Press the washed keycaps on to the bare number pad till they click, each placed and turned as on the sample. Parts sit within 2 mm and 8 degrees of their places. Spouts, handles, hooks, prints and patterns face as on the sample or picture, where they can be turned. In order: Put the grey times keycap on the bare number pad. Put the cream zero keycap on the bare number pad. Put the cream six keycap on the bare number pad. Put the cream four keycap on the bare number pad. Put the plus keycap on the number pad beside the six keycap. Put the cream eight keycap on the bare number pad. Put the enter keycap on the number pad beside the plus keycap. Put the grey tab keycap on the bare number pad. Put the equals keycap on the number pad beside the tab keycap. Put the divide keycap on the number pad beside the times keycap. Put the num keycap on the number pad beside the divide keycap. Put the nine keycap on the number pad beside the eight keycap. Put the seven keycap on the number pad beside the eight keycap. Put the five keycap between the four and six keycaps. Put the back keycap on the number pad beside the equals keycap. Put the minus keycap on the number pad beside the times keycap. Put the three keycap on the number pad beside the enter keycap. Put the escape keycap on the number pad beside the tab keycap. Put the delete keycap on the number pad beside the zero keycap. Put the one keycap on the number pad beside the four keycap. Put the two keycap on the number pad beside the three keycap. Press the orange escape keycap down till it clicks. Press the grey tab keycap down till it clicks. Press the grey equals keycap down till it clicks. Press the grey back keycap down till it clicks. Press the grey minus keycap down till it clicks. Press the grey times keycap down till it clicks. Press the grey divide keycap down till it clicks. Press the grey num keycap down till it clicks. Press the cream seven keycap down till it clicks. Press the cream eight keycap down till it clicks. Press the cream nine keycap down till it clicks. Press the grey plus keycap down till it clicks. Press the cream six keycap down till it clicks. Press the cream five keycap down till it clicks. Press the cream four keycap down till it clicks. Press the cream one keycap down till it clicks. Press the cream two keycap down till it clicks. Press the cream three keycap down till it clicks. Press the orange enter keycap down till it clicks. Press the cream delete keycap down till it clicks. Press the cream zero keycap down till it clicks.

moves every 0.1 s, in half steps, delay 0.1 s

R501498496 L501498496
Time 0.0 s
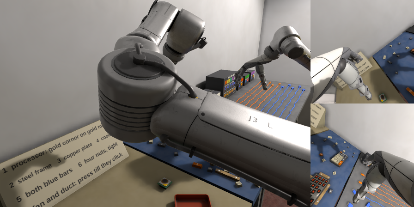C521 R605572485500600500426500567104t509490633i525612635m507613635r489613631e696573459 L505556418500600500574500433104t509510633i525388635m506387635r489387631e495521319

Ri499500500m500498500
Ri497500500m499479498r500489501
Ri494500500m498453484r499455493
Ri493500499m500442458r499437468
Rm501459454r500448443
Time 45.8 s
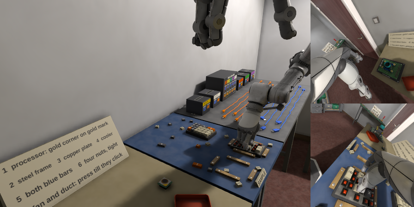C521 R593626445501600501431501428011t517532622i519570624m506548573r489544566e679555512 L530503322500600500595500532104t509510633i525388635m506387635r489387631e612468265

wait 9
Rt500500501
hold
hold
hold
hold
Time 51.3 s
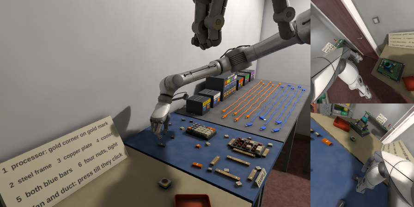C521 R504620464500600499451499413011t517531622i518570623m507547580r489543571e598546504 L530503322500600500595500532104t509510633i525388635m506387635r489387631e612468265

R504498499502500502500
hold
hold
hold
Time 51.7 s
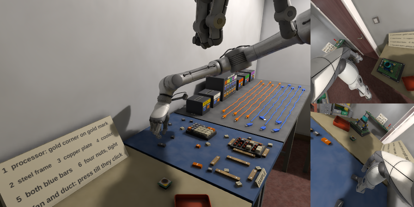C521 R504620464500600500451500413011t517531622i518570623m507547580r489543571e597546503 L530503322500600500595500532104t509510633i525388635m506387635r489387631e612468265

hold
R502518498
R499540494500498500500
R499548494
R499538496
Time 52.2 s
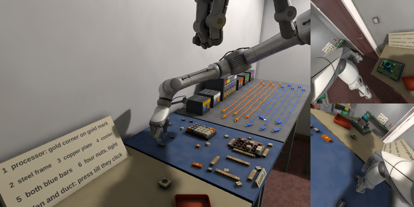C521 R503626464500600500452500413011t517531622i518570623m507547580r489543571e596549501 L531503322500600500595500532104t509510633i525388635m506387635r489387631e612468265

R502528498
R504516497
hold
R502498500
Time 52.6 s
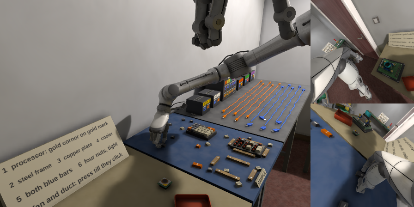C521 R503632463500600500452500413011t517531622i518570623m507547580r489543571e595552497 L530503322500600500595500532104t509510633i525388635m506387635r489387631e612468265

Rt500502500i500499500
Rt501505500i500495500
hold
Rt501505500i501495500
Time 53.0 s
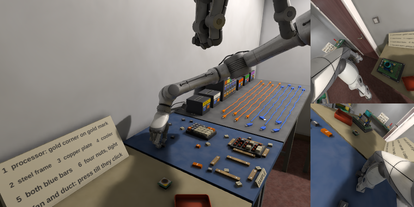C521 R503632463500600500452500413007t517534622i518568624m507547580r489543571e595552497 L530503322500600500595500532104t509510633i525388635m506387635r489387631e612468265

R504496499t501505500i501495500
Rt500501499i500499499
Rt500503499i500497498m500500498r500501498
Rm500500496r500500497
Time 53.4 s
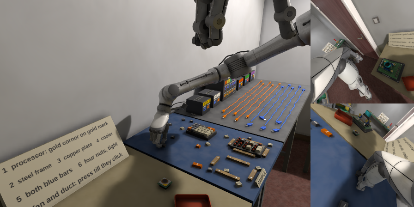C521 R503632463500600500452500413004t517537622i519566624m507547580r489543571e595552497 L531503322500600500595500532104t509510633i525388635m506387635r489387631e612468265

R502496500t500504499i500496499r500500497
R502488500m500500497r500500497
R504476499m500500497r500501497
R514462497500502500500
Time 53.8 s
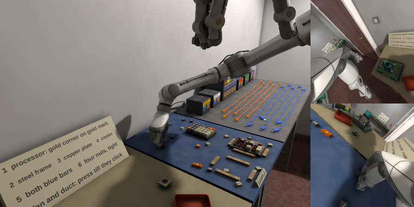C521 R503631464500600500452500412003t517537622i518565624m507547576r489544567e595552497 L530503322500600500595500532104t509510633i525388635m506387635r489387631e612468265

R526454499500504500500
R551456498500504500500
R573464495500504500500
R593476493500506500500
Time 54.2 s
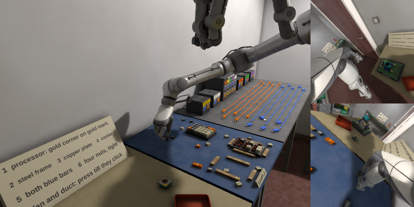C521 R510622463500600500450500414003t517537622i518565624m507547574r489544565e601548505 L530503322500600500595500532104t509510633i525388635m506387635r489387631e612468265

R600484491500506500500
R607492492498506498500
R607498492498506498500
R607500492500506498500
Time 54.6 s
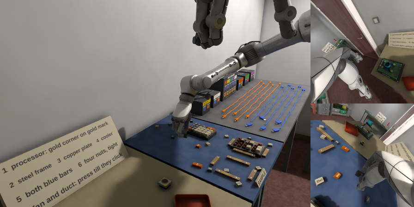C521 R530620462499600500446500416003t517537622i518565624m507547574r489544565e617543517 L531503322500600500595500532104t509510633i525388635m506387635r489387631e612468265

R607500492500506498500
R609500494500506500500
R609502494498506500500
R607502492500506500500
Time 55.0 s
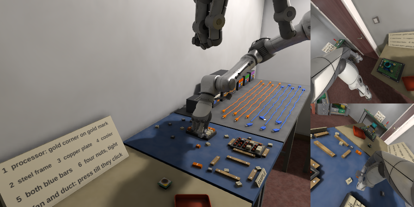C521 R552620461499600501442500419003t517537622i518565624m507547574r489544565e634540524 L530503322500600500595500532104t509510633i525388635m506387635r489387631e612468265

R607500492500506498500
R607500492500506498500
R607502492
R607504494500504500500e604506489
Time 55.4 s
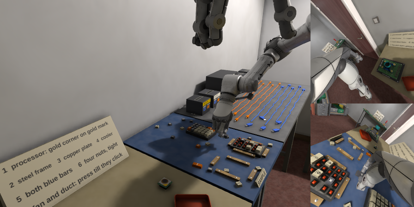C521 R573620459500600500438500421003t517537622i518565624m507547574r489544565e653539526 L530503322500600500595500532104t509510633i525388635m506387635r489387631e612468265

R605506494500506500500e607508482
R595508495500508500500
R582508493500506500500
R562508493500504500500
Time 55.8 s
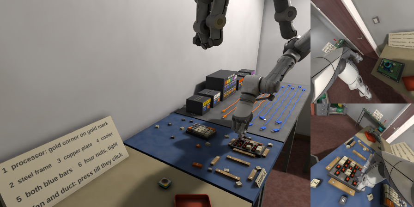C521 R594621458499600500435499424003t517537622i518565624m507547574r489544565e676540523 L531503322500600500595500532104t509510633i525388635m506387635r489387631e612468265

R542508495500504498500
R520506498
hold
hold
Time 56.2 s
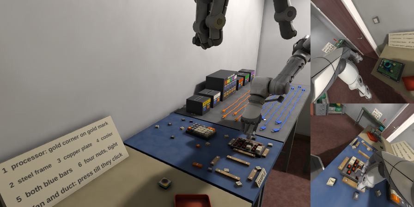C521 R601623458500600500433500425003t517537622i518565624m507547574r489544565e685540520 L530503322500600500595500532104t509510633i525388635m506387635r489387631e612468265

hold
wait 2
R502502500502498502500
R502506500t500503499i500497499m500500499r500500499
R502508500t500501500i500499500
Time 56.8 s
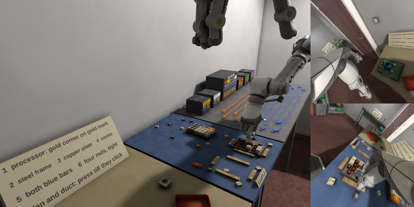C521 R601623458500600500434500425003t517537622i518565624m507547574r489544565e685540520 L531503322500600500595500532104t509510633i525388635m506387635r489387631e612468265

R502506500t500499500i500501500m500500501r500500501
Rm500500501r500500501
Rt500499500i500501500
Rt500499500i500501500
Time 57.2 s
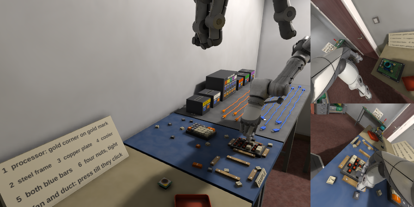C521 R600624458500600501434500425005t517536623i518566624m507547574r489544566e685541519 L530503322500600500595500532104t509510633i525388635m506387635r489387631e612468265

Rt499497500i499503500
Ri499504500
hold
R504496499
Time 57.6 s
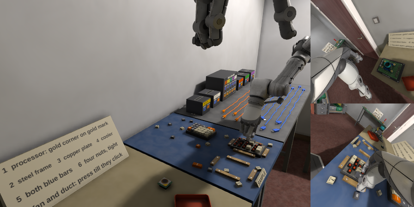C521 R600624458500600501434500425008t517533623i518569624m507547574r489544566e685541519 L530503322500600500595500532104t509510633i525388635m506387635r489387631e612468265

R504486499t500499500i500501500
R500478500i500500499m500500501r500500501
R493480504500502500500i500499500m500500504r500499503
R480486512500504500500i500499500m500500505r500499504
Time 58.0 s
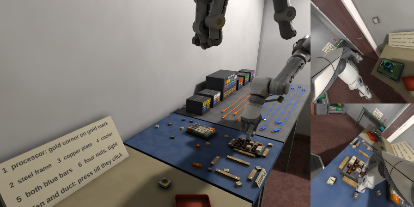C521 R601622458500600500434500425010t517532623i518571624m507547574r489544566e685539520 L530503322500600500595500532104t509510633i525388635m506387635r489387631e612468265

R458490525500506500500r500499504
R439492539500508500500m500500502
R420494549500510500500m500500502
R411496555500510500500
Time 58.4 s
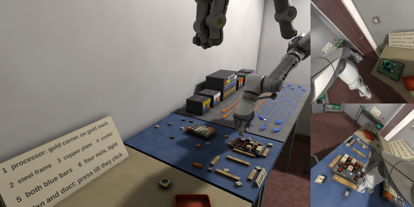C521 R592620463500600500431500428010t517532623i518570624m507547579r489543571e678537523 L531503322500600500595500532104t509510633i525388635m506387635r489387631e612468265

R408496558500510500500
R408496558500510502500e428488515
R408496558500510502500e426492509
R408496558500510502500e424490508
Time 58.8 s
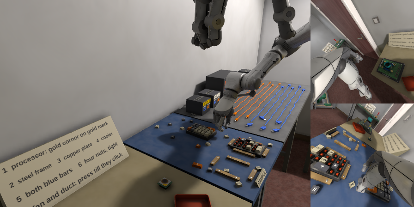C521 R573620475501600500426500433010t517532623i518570624m507546580r489543571e663534527 L530503322500600500595500532104t509510633i525388635m506387635r489387631e612468265

R408498558502510502500e419490505
R408498558502510502500e422494500
R406498560500508500500e422496496
R408498558500508500500e425502491
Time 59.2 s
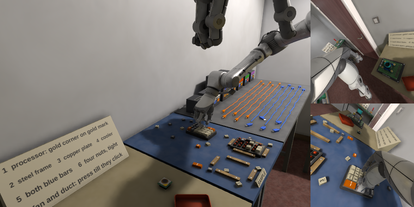C521 R554620487500600500422500438010t517532623i518570624m507546580r489543571e647531529 L530503322500600500595500532104t509510633i525388635m506387635r489387631e612468265

R417498552502510502500
R430498545502510502500
R452498533502508502500
R470498521500506502500
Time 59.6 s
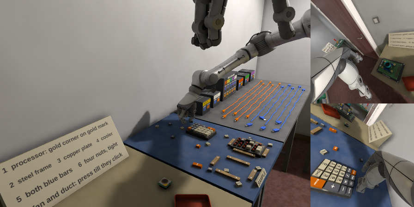C521 R535621498501600500418500443010t517532623i518570624m507546580r489543571e634532527 L530503322500600500595500532104t509510633i525388635m506387635r489387631e612468265

R486498509
R496498503
hold
hold
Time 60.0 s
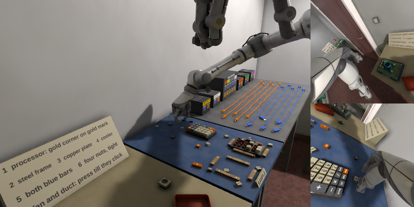C521 R531621501500600500416500445010t517532623i518570624m507546580r489543571e630534525 L531503322500600500595500532104t509510633i525388635m506387635r489387631e612468265

R504518497502500500500
R504538497
R502546498
R500538500
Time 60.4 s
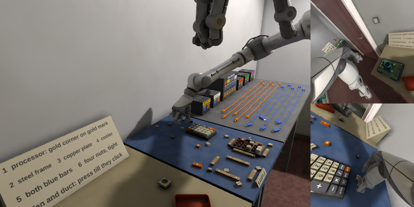C521 R531626501501600500416501445010t517532623i518570624m507546580r489543571e630537524 L530503322500600500595500532104t509510633i525388635m506387635r489387631e612468265

R502526500
R504514499
R504506497
hold
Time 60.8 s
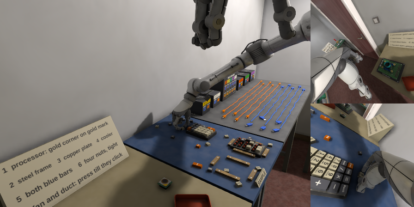C521 R531632501500600500416500445010t517532623i518570624m507546580r489543571e629541522 L530503322500600500595500532104t509510633i525388635m506387635r489387631e612468265

hold
R502496500t500502500i500498500
Rt501506500i501495500
hold
Rt501506500i501495500
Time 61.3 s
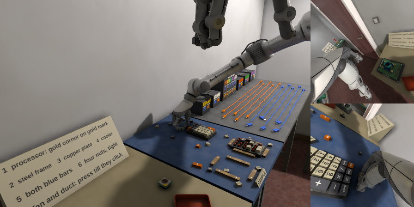C521 R531632501500600500416500445005t517535623i518567624m507546580r489543571e629541522 L530503322500600500595500532104t509510633i525388635m506387635r489387631e612468265

Rt500501499i500499499
Rt500504498i500496498m500501498r500501499
R502496500m500500497r500500497
R502488500m500500496r500500497
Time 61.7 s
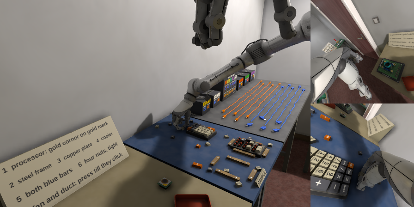C521 R531632501500600500416500445003t517537622i518566624m507547579r489544570e629541522 L530503322500600500595500532104t509510633i525388635m506387635r489387631e612468265

R504476497m500500497r500500497
R512462491500498500500m500500497r500501497
R523454483500494500500m500500497
R541456469500492500500
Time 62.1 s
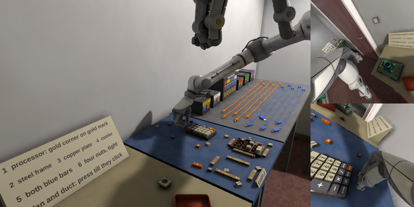C521 R532627500500600501417501445003t517537622i518566624m507547575r489544566e630538523 L530503322500600500595500532104t509510633i525388635m506387635r489387631e612468265

R558466453500492500500
R574476442500492500500
R582484434500492500500
R588492431498490500500
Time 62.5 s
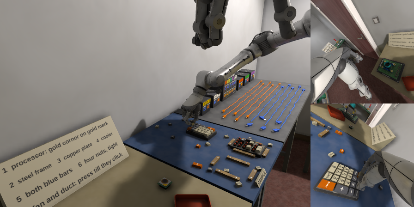C521 R544620491500600501420501440003t517537622i518566624m507547573r489544565e638532527 L530503322500600500595500532104t509510633i525388635m506387635r489387631e612468265

R590498430498490500500
R588500431498490498500
R587500429500492498500
R585500429500492500500
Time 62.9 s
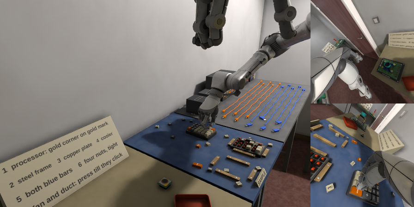C521 R562620477500600501424500434003t517537622i518566624m507547573r489544565e651534528 L531503322500600500595500532104t509510633i525388635m506387635r489387631e612468265

R586500431500490500500
R588504431498490498500e561532479
R586506433498490498500
R577508439500492500500
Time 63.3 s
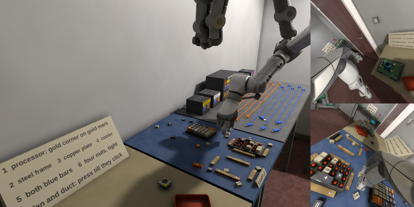C521 R579621462500600500429500430003t517537622i518566624m507547573r489544565e665541524 L530503322500600500595500532104t509510633i525388635m506387635r489387631e612468265

R566508445500492500500
R551508459500492498500
R535506472
R518504488500496500500
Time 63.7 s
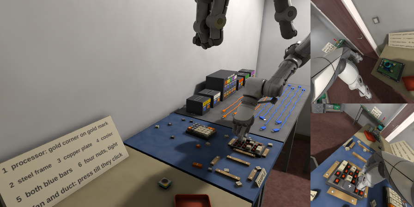C521 R591622452500600501433501426003t517537622i518566624m507547573r489544565e675546519 L531503322500600500595500532104t509510633i525388635m506387635r489387631e612468265

hold
R502498500
hold
hold
R504504499498502498500
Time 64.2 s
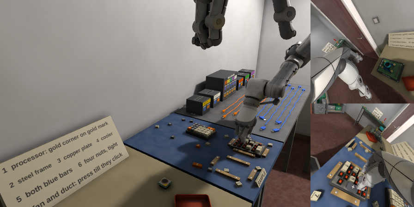C521 R593623452500600501434501425003t517537622i518566624m507547573r489544565e677546519 L530503322500600500595500532104t509510633i525388635m506387635r489387631e612468265

R504510501
R504514501498502500500
R502512502t500503499i501497499r500500499
R502508500t500501500i500499500
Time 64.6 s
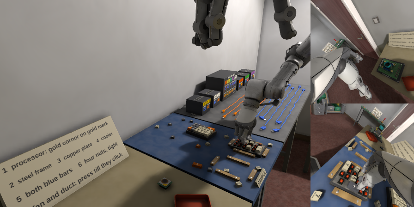C521 R593625452500600499433500426003t517537622i518566624m507547573r489544565e677547518 L530503322500600500595500532104t509510633i525388635m506387635r489387631e612468265

R502504498t500499500i500501500r500500501
Rr500500501
Rt500499500i500501500
Rt500499500i500501500
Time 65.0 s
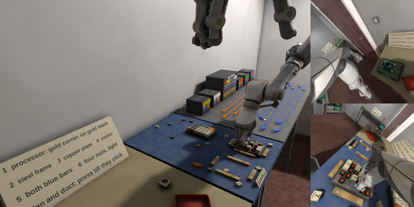C521 R593626452500600499433500426005t517536622i518567624m507547573r489544566e677548518 L530503322500600500595500532104t509510633i525388635m506387635r489387631e612468265

Rt499497500i499503500
hold
Ri500501500
Rt500498500
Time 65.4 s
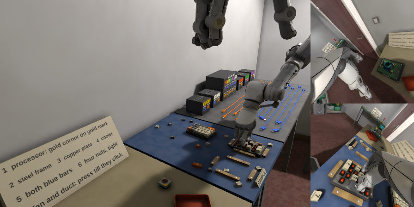C521 R593626452500600499433500426008t517534622i518570624m507547573r489544566e677548518 L530503322500600500595500532104t509510633i525388635m506387635r489387631e612468265

hold
R502496500
R504486499
R502478500502500500500t500499500m500500501
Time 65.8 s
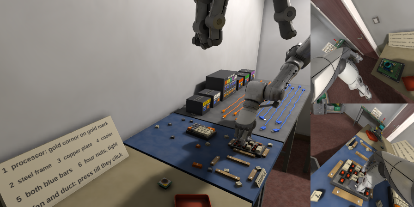C521 R593626452500600499433500426009t517533622i518569624m507547573r489544566e677548518 L530503322500600500595500532104t509510633i525388635m506387635r489387631e612468265

R493476495m500500504r500499503
R481480490500498500500m500500505r500499504
R461482480500494502500m500500505r500500504
R442486469500492502500r500500503
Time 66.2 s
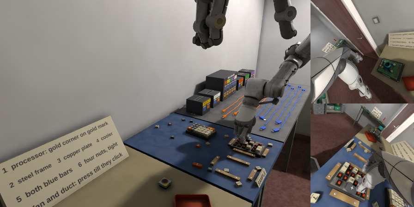C521 R591622451501600500433500426010t517532622i518569624m507547577r489543568e675547519 L531503322500600500595500532104t509510633i525388635m506387635r489387631e612468265

R425490463500492500500
R418494458500492500500
R413496457500494500500e397538478
R413496455500494500500m500500501e401536474
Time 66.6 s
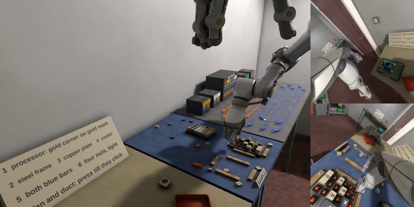C521 R576620444500600501437500422010t517532622i518569624m507547579r489543571e657552519 L530503322500600500595500532104t509510633i525388635m506387635r489387631e612468265

R413496455500492500500e400532470
R413496457500492500500e399524468
R413498457498492502500
R413498457498494502500
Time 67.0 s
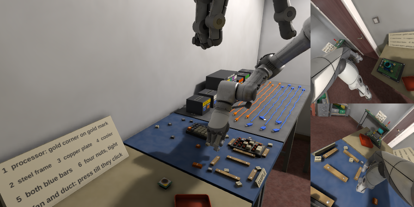C521 R558620435501600501442501419010t517532622i518569624m507547580r489543571e637559513 L530503322500600500595500532104t509510633i525388635m506387635r489387631e612468265

R422500459500494502500
R433498465500494500500
R452498475500494500500
R468498484498496502500
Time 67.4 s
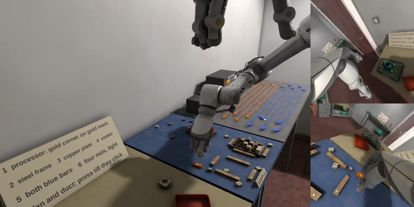C521 R541621427501600501446501416010t517532622i518569624m507547580r489543571e619561505 L530503322500600500595500532104t509510633i525388635m506387635r489387631e612468265

R488498490
R499498496500498502500
R504498499
R502498500500500500500
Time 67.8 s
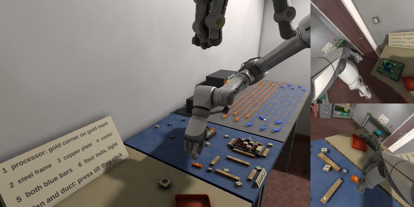C521 R537621425500600500448500415010t517532622i518569624m507547580r489543571e615561503 L530503322500600500595500532104t509510633i525388635m506387635r489387631e612468265

hold
R502502500
R502520500
R502538498
